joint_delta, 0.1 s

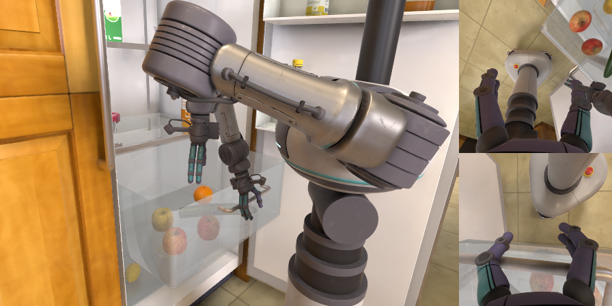R joints 114 6 -6 129 34 -9 -103, 149 -203 620, -38 9 -92, 48 87 -11, 55, tips 0 -33 96, 8 33 97, -8 33 97. L joints 112 4 76 99 110 75 -1, 273 -41 789, 0 0 -100, 0 -100 0, 83, tips 0 50 96, 8 -49 97, -8 -49 97. Torso joints 145. Camera 173 512 1003, 7 -95 -30, -100 -9 4

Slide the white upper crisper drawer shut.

R502495491488497485502501t500501500i500500500m500500500
